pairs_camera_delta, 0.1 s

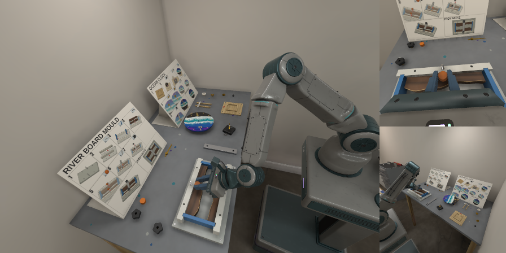R 35 228 685, -71 33 63, 31 -65 69, 22. Base. Camera 704, -9 -74 -66

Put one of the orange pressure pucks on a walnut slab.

position x=+0 y=+4 z=+3 grip=-22
